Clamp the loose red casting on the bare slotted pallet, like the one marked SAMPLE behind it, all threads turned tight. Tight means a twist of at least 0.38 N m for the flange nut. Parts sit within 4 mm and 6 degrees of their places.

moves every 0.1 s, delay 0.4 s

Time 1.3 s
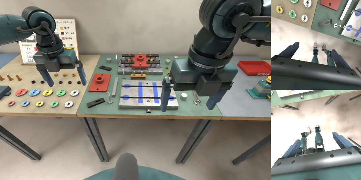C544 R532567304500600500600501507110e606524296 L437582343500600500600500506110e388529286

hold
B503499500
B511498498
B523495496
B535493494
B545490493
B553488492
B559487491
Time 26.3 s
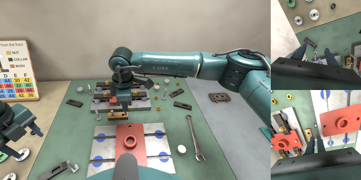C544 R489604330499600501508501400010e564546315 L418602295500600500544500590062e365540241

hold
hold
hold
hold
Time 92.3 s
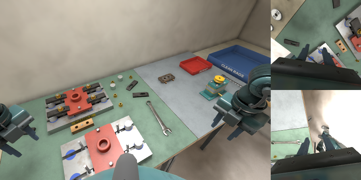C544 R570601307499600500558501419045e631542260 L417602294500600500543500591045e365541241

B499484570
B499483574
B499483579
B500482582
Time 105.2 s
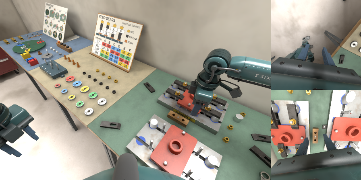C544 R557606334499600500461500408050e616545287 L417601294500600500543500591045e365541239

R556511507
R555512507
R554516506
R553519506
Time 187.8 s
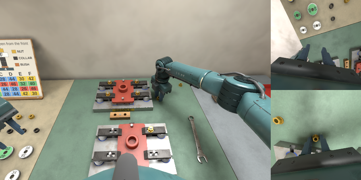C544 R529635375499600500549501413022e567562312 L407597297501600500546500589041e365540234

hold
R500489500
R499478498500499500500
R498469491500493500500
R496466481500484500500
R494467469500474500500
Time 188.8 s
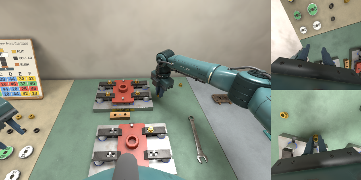C544 R528623371499600501559501419016e575557312 L407597297501600500546500589041e365540233

R490481449499458499500
R490483449499457499500
R490484449499457500500
R489485448498457500500
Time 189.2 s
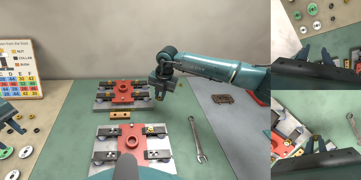C544 R525612352499600501592501461016e587552309 L407597297501600500546500589041e365540234

R489486448499456500500
R489488448499456500500
R489491448499456500500
R489498449499457500500
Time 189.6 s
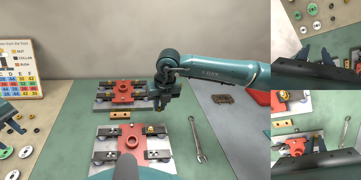C544 R521605330499600501597501522016e593549306 L407597297501600500546500589041e365540234

R490505453499461500500
R494512469499474500500
R497516486500489500500
R499512496500497500500
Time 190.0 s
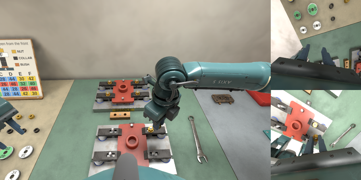C544 R517600308499600500565500576016e593547307 L407597297501600500546500589041e365540234

hold
hold
hold
hold
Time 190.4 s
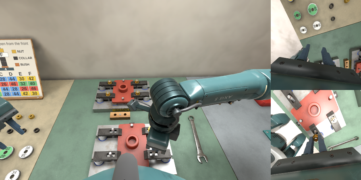C544 R515604295500600500530501595016e589550308 L407597297501600500546500589041e365540234

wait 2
R500509501
R499518501
R499519500
R500515499
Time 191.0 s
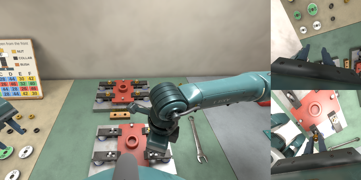C544 R515605294500600500530501595016e589551308 L407597297501600500546500589041e365540234

R500511500
R500510500
R500509500
R500507500
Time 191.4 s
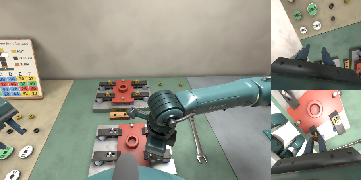C544 R515611294500600500530501595016e589554308 L407597297501600500546500589041e365540233

R500504500
hold
hold
R500501500500521500500
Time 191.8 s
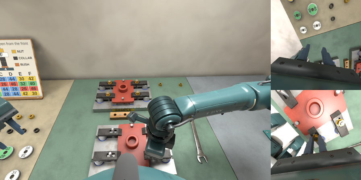C544 R515615294500600499530501595016e589556307 L407597297501600500546500589041e365540234

R500501500500543500500
R501501500500553500500
R500501500500554500500
R500501500500553500500
R500501500500554500500
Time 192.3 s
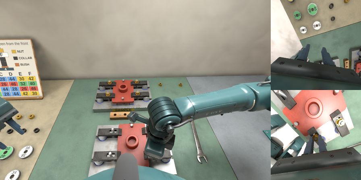C544 R515616295500600500533501594016e589557307 L407597297501600500546500589041e365540234

R501501500500554500500
R501501500500554500500
R501501500500554500500
R500501500500553499500
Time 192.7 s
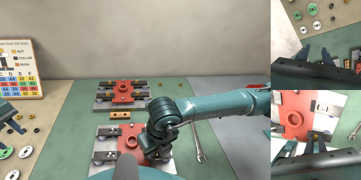C544 R515616295500600499588501547016e589562305 L407597297501600500546500589041e365540234

R500501500500553499500
R501501500500554500500
R501501500500554500500
R501501500500554500500e499506497
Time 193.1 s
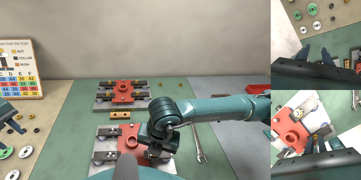C544 R515616295499600499596501471016e590567303 L407597297501600500546500589041e365540234

R500501499500554500500e500499501
R500501499500554500500
R500501499500553500500e500500500
R500501499500553500500e500499500
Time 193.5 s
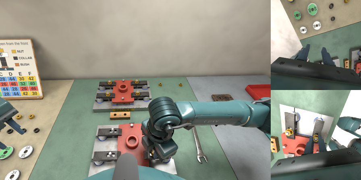C544 R515616295499600499539500408016e589572301 L407597297501600500546500589041e365540234

R500501499500553500500e500501499
R500501499499553500500e500499500
R500501499499553500500
R500500499500553500500e500500500
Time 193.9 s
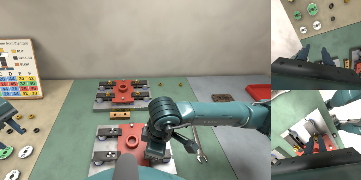C544 R515616295499600500463500407016e589572301 L407596297501600500546500589041e365540234

R500500499500553500500e500499501
R500500499500553500500
R500500500499553500500e500500500
R500500499499553500500e500499500
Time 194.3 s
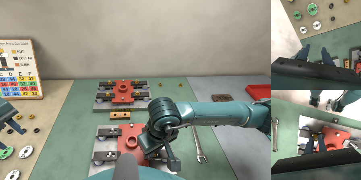C544 R515616295500600500413499451016e589572301 L407597297501600500546500589041e365540234

R500500499500554500500
R500500499500550500500
R500500499499531500500
R500500500499512500500
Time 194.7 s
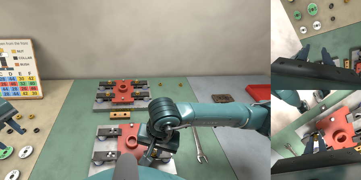C544 R515616295500600500406500535016e589572301 L407596297501600500546500589041e365540233

hold
hold
R500500499500498500510
R500500499500494500509
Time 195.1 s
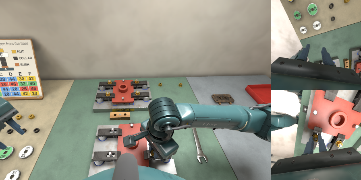C544 R515616295500600500447500585016e589576299 L407597297501600500546500589041e365540234

R500500500500476500500
R500500501500457500500
R500500500500447500500
R500500500500445500500
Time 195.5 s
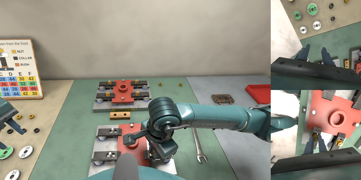C544 R515616295500600499448500585019e589576299 L407597297501600500546500589041e365540234

R500500500500445500500
R500500500499445500500e501484507
R500500500499445500500
R500500501500445500500
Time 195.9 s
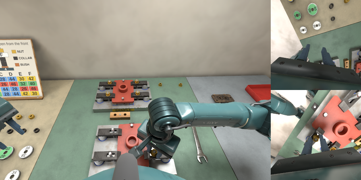C544 R515616294500600499412500548025e589572301 L407597297501600500546500589041e365540234

R500500500500445500500
R500499500500446500500
R500500500500446500500
R500500500500445500500
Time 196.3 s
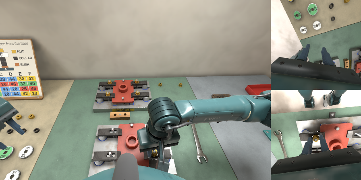C544 R515616294500600499405499470025e589566304 L407597297501600500546500589041e365540234

R500500500499445500500
R500500500499445500500
R500500501500445500500
R500500500500445500500
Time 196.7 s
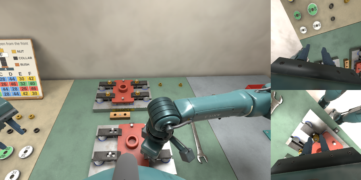C544 R515616295500600500455500411025e589561305 L407597297501600500546500589041e365540234

R500499500500445500500
R500500500499445500500e499485504
R500500500499445500500
R500500500500445500500
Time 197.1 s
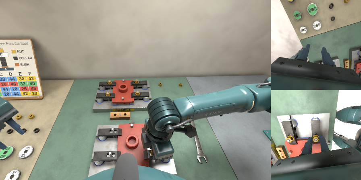C544 R515616295500600499533499406025e589557307 L407597297501600500546500589041e365540234

R500500500500445500500
R500500500500445500500
R500499500500446500500
R500500500499446500500
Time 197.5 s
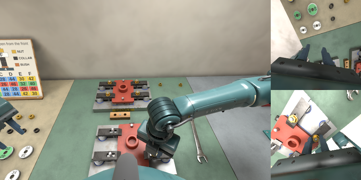C544 R515616295500600499586500450025e588552308 L407597297501600500546500589041e365540234

R500500500499445500500
R500500500500448500500
R500500500500467500500
R499500500500488500500
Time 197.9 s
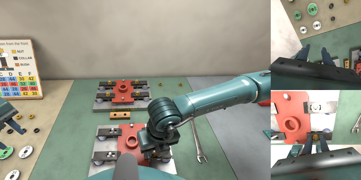C544 R515616294500600500593500536025e588548309 L407597297501600500546500589041e365540234

R500500500
R500500500
R500500500500502500482
R500500500500514500500
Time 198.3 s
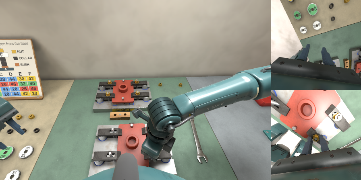C544 R515616295500600499550501587025e587545310 L407597297501600500546500589041e365540234

R500500500500528500500
R500500500500541500500
R500500500500551500500
R500500500500556500500e501508498
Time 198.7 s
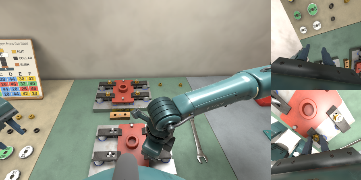C544 R515616294500600499549501587025e587545310 L407597297501600500546500589041e365540234

R500500500500557500500
R500500500500556500500
R500500500500556500500
R500500500500557500500e501508498
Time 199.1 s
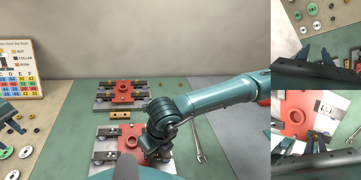C544 R515616295500600499588501548016e588548309 L407597297501600500546500589041e365540234

R500500500500557500500
R500500499500556500500
R500500499500556500500
R500500499500557500500
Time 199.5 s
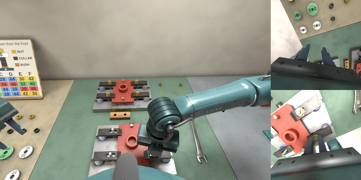C544 R515616295500600499595500469016e588552308 L407597297501600500546500589041e365540234

R500500500500557500500
R500501500500557500500
R500501500500556500500e500509497
R500500500500556500500
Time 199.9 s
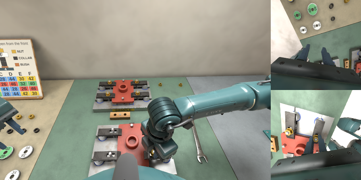C544 R515616295500600499541500409016e589556307 L407597297501600500546500589041e365540233

R500500500500557500500
R500500499500557500500
R500501499500556500500
R500501499500556500500
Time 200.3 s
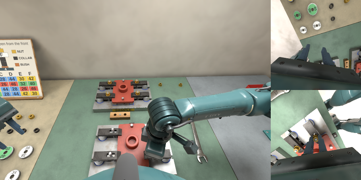C544 R515616295500600499461499408016e589561305 L407597297501600500546500589041e365540234

R500500500500557500500e499510496
R500500500500557500500
R500500500500556500500
R500501500500556500500
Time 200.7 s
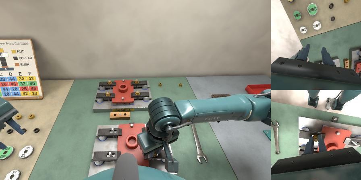C544 R515616295500600500406499466016e590566303 L407597297501600500546500589041e365540234

R500501500500553500500
R500500500500534500500
hold
hold
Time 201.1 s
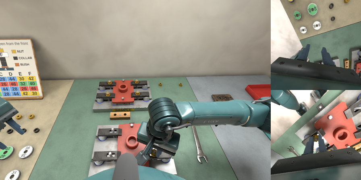C544 R515616295500600500411500546016e589572301 L407597297501600500546500589041e365540234

hold
R500500500500499500510
R500500500500495500509
R500500500500476500500
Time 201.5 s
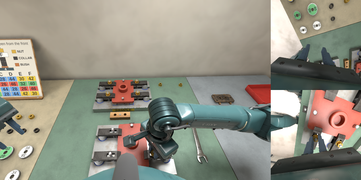C544 R515616295500600499445500584016e589576299 L407597297501600500546500589041e365540234

R500500500499457500500
R500500500499447500500
R500500500500445500500e502485507
R500500500500445500500
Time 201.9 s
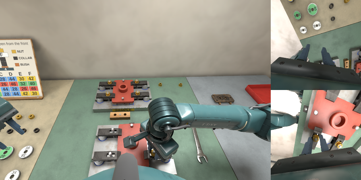C544 R515616295500600500440500580025e589575299 L407597297501600500546500589041e365540234

R500500500500445500500
R500500500500446500500
R500500500500445500500
R500500500499445500500
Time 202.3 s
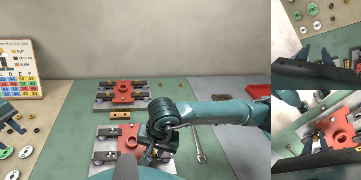C544 R515616294500600499401500516025e589570302 L407597297501600500546500589041e365540234

R500500500499445500500
R500500500500445501500e501486504
R500500500500445501500
R500500500500445500500
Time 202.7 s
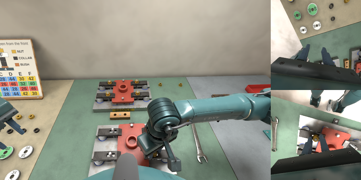C544 R515616295500600500414500449025e589565304 L407597297501600500546500589041e365540234

R500500500500445500500
R500500500500445500500
R500499500500446500500
R500499500499445500500
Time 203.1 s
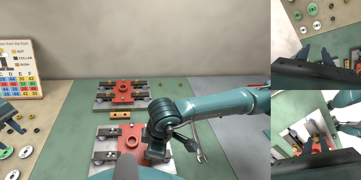C544 R515616294500600499487499401025e589560306 L407597297501600500546500589041e365540234

R500500500499445500500
R500500500500445500500
R500500500500445500500
R500500500500446500500
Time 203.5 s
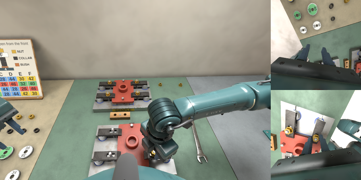C544 R515616294499600500563500422025e589555307 L407597297501600500546500589041e365540234

R500500501500446500500e497487503
R500500500500445500500
R500500500500445500500
R500500500500445500500
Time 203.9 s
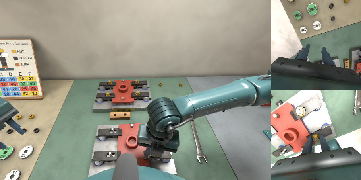C544 R515616294500600499600500491025e588551308 L407597297501600500546500589041e365540234

R500500500500448500500
R500500500500467500500
hold
R500500500500498500500
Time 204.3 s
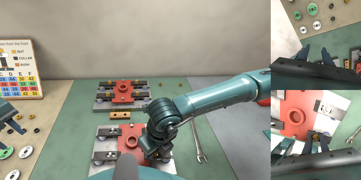C544 R515617295500600499576501565025e587547309 L407597297501600500546500589041e365540234

hold
hold
R500500500500514500482
R500500500500529500500
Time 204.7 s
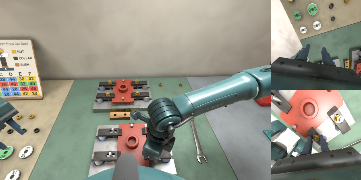C544 R515617294499600499545501589025e587545310 L407597297501600500546500589041e365540234

R500500500500543500500
R500500500500551500500
R500500500500556500500e501506499
R500500500500557500500
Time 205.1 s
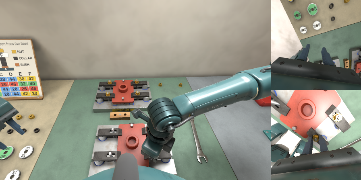C544 R515617295499600499551501586022e587545310 L407597297501600500546500589041e365540234

R500500500500557500500
R500500500500557500500
R500500500500557500500
R500500500500557500500
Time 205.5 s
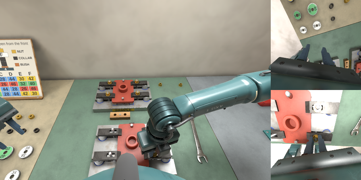C544 R515616295500600499598500522016e588548309 L407596297501600500546500589041e365540234

R500500500500557500500
R500500499500557500500
R500500499500557500500
R500500500500557500500e501508497
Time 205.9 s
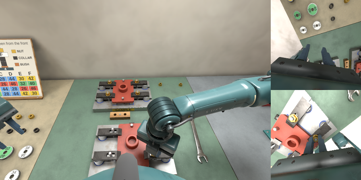C544 R515616295500600499582500443016e588552308 L407596297501600500546500589041e365540234

R500501500500557500500
R500501500500557500500
R500500499500557500500
R500500499500556500500
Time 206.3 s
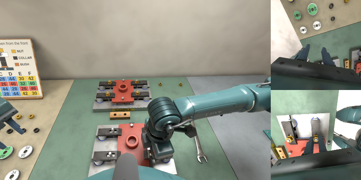C544 R515616295500600499523499403016e589557307 L407596297501600500546500589041e365540233

R500500500500557500500
R500500500500557500500
R500501500500557499500e499510497
R500501500500557499500
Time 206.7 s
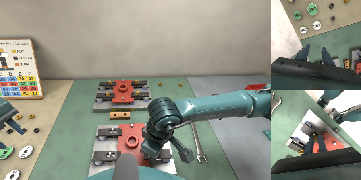C544 R515616295499600499435499424016e590562305 L407597297501600500546500589041e365540233

R500500500500557500500
R500500500500557500500
R500501499500557500500
R500501499500553499500
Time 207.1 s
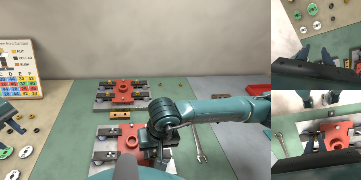C544 R515616295500600499400500496016e590567303 L407596297501600500546500589041e365540234

R500500499500534500500
hold
hold
hold
